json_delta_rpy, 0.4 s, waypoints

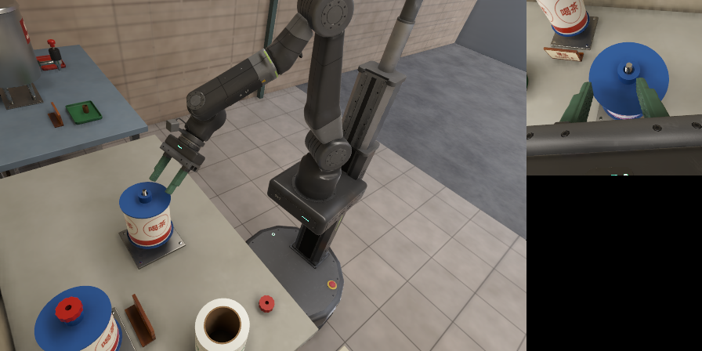R 550 -195 237, 74 6 -67, 9 -100 1, 55. Base. Camera 858 360 855, -59 -44 -67, -69 71 14

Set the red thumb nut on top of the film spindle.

{"arm": {"position": {"x": -15.8, "y": 85.6, "z": 7.3}, "rotation": {"roll": -4.7, "pitch": 10.0, "yaw": 11.2}, "grip": 0.61}, "base": {"forward": 0.0, "left": 0.3, "turn_left": 0.0}}
